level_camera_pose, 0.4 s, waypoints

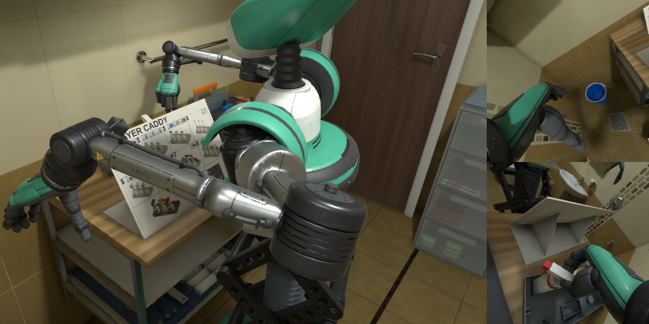R -229 616 1356, 1 100 0, -6 0 -100, 14, tips 14 32 124, 24 60 125, 5 61 125, -10 40 60, -21 40 54. L -298 462 530, 1 100 0, 94 -1 -35, 96, tips 15 12 123, 21 -106 124, 4 -106 125, -12 -107 122, -28 -104 102. Base. Camera 797, 2 52 86, 100 -4 0
R443654589501600500494500400014t500500500i500500500m500500500r500500500l500500500 L426616382501600500594499465096t500500500i500500500m500500500r500500500l500500500 B500500500

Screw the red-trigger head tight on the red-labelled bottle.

R443655589502600499451500413000t505534484i497483493m500483492r500501497l500501498 L425616383500600500594500466096
